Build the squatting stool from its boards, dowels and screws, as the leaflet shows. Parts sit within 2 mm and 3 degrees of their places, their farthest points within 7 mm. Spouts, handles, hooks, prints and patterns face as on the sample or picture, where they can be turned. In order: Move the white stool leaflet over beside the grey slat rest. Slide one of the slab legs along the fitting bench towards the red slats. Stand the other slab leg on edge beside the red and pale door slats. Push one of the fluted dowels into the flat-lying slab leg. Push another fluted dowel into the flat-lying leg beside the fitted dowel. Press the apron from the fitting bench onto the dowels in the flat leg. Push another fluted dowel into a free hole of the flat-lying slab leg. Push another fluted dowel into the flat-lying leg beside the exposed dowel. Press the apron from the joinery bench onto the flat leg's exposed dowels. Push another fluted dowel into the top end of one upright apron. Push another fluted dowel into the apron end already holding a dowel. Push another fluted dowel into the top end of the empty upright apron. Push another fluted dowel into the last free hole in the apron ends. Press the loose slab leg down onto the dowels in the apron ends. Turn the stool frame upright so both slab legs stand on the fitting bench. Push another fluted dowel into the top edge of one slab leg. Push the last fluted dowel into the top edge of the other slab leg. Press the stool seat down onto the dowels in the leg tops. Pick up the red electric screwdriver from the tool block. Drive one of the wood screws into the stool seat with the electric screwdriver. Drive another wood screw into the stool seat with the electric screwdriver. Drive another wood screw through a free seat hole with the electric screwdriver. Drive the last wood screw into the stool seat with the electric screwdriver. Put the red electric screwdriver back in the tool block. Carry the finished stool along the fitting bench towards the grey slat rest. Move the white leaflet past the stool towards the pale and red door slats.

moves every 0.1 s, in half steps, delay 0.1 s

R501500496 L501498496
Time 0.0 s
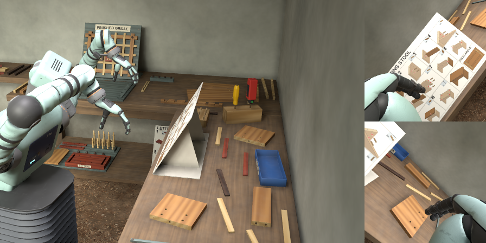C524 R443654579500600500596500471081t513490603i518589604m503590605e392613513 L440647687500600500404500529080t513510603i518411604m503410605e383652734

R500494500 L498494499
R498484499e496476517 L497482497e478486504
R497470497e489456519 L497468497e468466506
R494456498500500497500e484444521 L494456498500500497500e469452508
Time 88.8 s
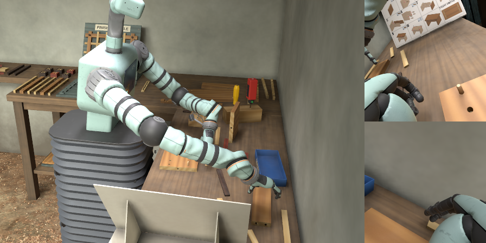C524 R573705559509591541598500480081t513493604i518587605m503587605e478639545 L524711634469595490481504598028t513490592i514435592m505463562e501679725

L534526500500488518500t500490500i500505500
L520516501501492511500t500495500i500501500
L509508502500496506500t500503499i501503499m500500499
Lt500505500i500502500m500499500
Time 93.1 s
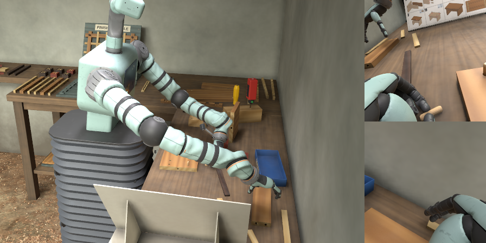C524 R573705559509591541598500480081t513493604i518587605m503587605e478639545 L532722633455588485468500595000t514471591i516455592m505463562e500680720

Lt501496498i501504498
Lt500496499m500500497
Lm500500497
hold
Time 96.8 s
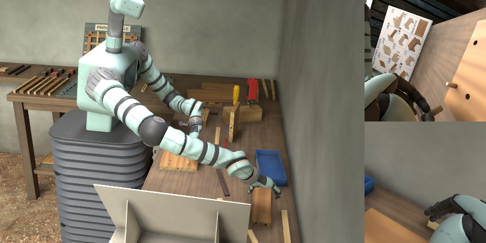C524 R573705559509591541598500480081t513493604i518587605m503587605e478639545 L519706633533590470527521594000t515471590i516455592m505463556e490686734

L482496503494516468500
L482496503494516468500
L479496503494516468500
L482496503494516468500
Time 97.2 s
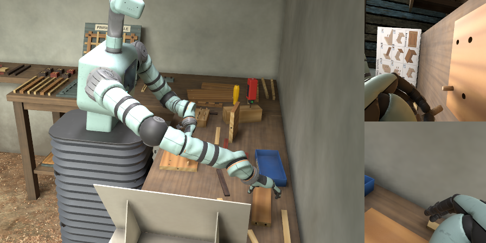C524 R573705559509591541598500480081t513493604i518587605m503587605e478639545 L516705632549578461544517588000t515471590i516455592m505463556e486687737

L482496503494518468500
L482496503494518468500e488502516
L482496503494516468500e488502516
L485500502492516469500e496498517
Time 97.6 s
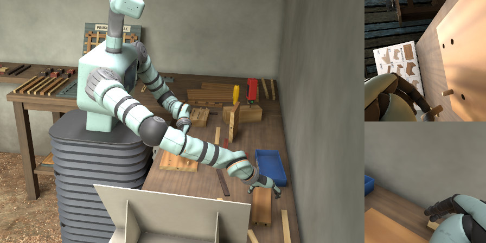C524 R573705560509591541598500480081t513493604i518587605m503587605e478639545 L513705632561561450558508581000t515471590i516455592m505463556e483688741

L487512502493514475500e497496516
L490526502496508483500e498498511
L495528503498504490500e499498504
L497522503
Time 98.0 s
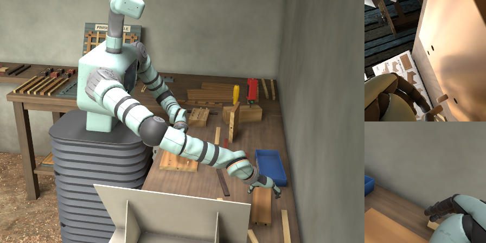C524 R573705560509591541598500480081t513493604i518587605m503587605e478639545 L511708632566548443565501576000t515471590i516455592m505463556e482688745

L499510502
L497502500
hold
hold
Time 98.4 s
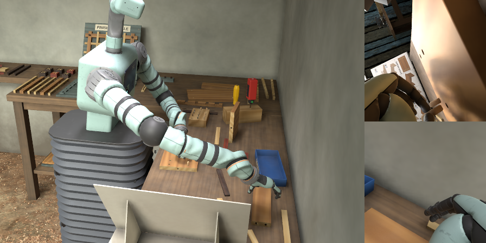C524 R573705560509591541598500480081t513493604i518587605m503587605e478639545 L510711632566548442566500575000t515471590i516455592m505463556e481688745

L500500503
L502504504
L500504503
L497502503
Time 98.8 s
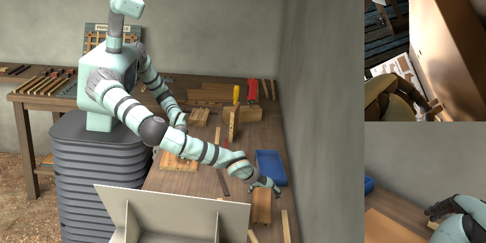C524 R573705560509591541598500480081t513493604i518587605m503587605e478639545 L511712632566548442566500575000t515471590i516455592m505463556e481688745

L497500503
L499500502
L498498499
L498498499
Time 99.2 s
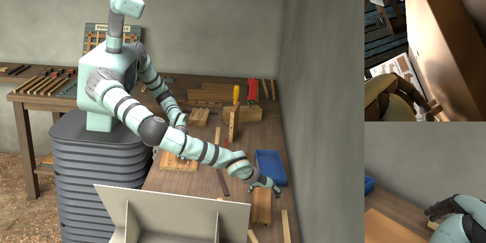C524 R573705560509591541598500480081t513493604i518587605m503587605e478639545 L511713632566548442566500575000t515471590i516455592m505463556e481688745

hold
L499500502
L499502502
L497502503
